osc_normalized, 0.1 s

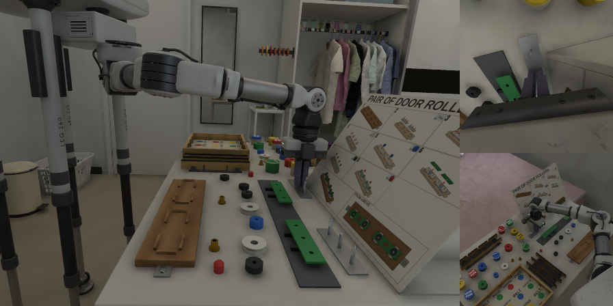R 826 -69 21, 0 0 -100, 97 26 0, 5. Base. Camera 792 -794 274, -22 94 -25, 97 23 4

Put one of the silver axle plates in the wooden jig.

[-0.008, -0.002, 0.031, 0.000, 0.000, 0.000, 0.99, 0.000, 0.000, 0.000]
